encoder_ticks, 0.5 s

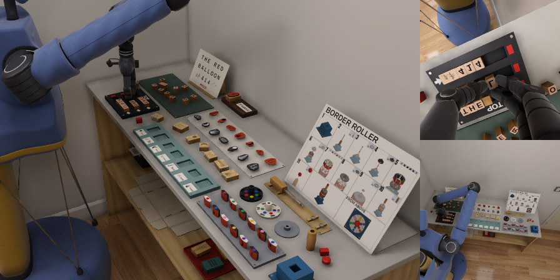R joints 117 5 -106 127 -61 13 139, 463 146 48, -1 4 -100, 28 96 3, 9, tips 0 -16 176, 15 19 178, -15 12 176. Torso joints 534. Base. Camera 147 -1937 1065, 27 81 -52, 95 -32 0
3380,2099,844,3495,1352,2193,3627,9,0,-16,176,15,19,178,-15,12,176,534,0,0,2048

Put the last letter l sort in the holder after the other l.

3365,2107,838,3490,1359,2192,3622,0,0,-12,175,15,12,176,-15,12,176,534,0,0,2048
